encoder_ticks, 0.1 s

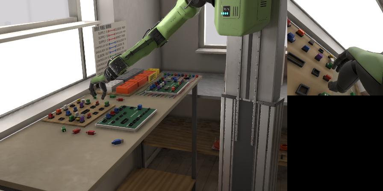R joints -18 53 91 -78 90, 312 -606 63, -13 -26 -96, 21 -95 23, 34, tips 14 22 124, 23 71 125, 6 71 125, -10 41 66. Torso joints 892. Base. Camera 1311 617 545, -70 -65 -30, -67 74 -4
1844,2649,3084,1155,3071,34,14,22,124,23,71,125,6,71,125,-10,41,66,892,0,0,2048

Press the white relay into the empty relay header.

1962,2615,2970,1087,3084,34,14,22,124,23,71,125,6,71,125,-10,41,66,892,0,0,2048
